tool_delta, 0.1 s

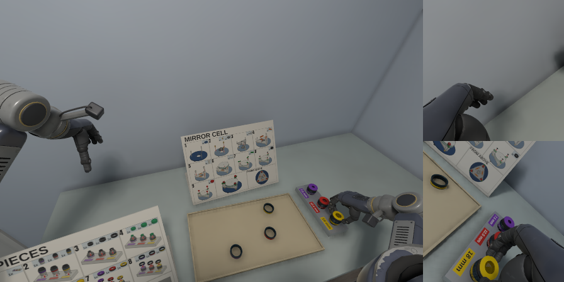R 473 645 363, 0 100 0, -36 0 93, 30, tips 16 23 124, 24 68 126, 7 67 125, -10 43 56, -22 42 51. L -332 352 383, 0 100 0, 24 0 -97, 96, tips 15 12 123, 21 -106 124, 4 -106 125, -13 -107 122, -28 -104 102. Base. Camera 716, 0 63 78, 100 0 0

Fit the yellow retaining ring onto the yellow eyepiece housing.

R500500502501500540485t501518495i498490497m500494498r499500501l501499501 L500500500 B500500500
